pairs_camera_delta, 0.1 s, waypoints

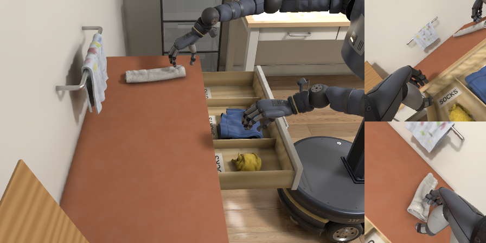R 4 -250 1489, -7 79 62, -96 11 -25, 60, tips 15 9 124, 21 84 125, 4 84 125, -13 85 122, -28 87 109. L 232 11 1138, -42 69 59, 90 36 23, 36, tips 15 -22 124, 21 -72 125, 4 -72 125, -12 -72 122, -28 -74 109. Base. Camera 1550, 0 -77 -63

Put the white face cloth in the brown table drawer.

R: position x=+2 y=+11 z=+12 rotation rx=-0.1 ry=-1.1 rz=-0.2 grip=-1 thumb thumb_x=+0 thumb_y=+0 thumb_z=+0 index index_x=+0 index_y=+0 index_z=+0 middle middle_x=+0 middle_y=+0 middle_z=+0 ring ring_x=+0 ring_y=+0 ring_z=+0 little little_x=+0 little_y=+0 little_z=+0 | L: position x=+0 y=+0 z=+0 thumb thumb_x=+0 thumb_y=+1 thumb_z=+0 index index_x=+0 index_y=+0 index_z=+0 middle middle_x=-1 middle_y=+0 middle_z=+0 ring ring_x=+0 ring_y=+0 ring_z=+0 little little_x=+0 little_y=+0 little_z=+0 | base forward=+0 left=+0 turn_left=+0.0
